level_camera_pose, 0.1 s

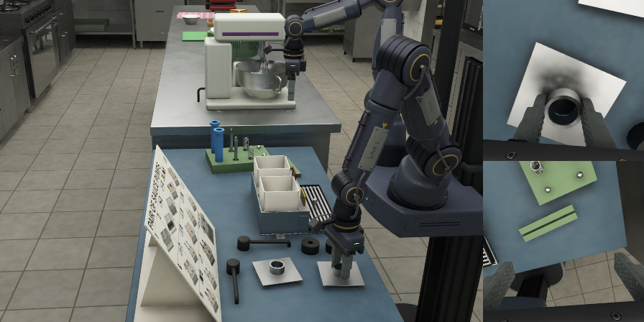R 179 548 1842, 0 100 0, 9 0 100, 110. L 257 796 1152, 0 100 0, -34 0 94, 37. Base. Camera 820, 1 40 92, 100 -1 0
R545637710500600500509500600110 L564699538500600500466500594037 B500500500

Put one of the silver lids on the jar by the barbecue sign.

L564695538500600500466500594024
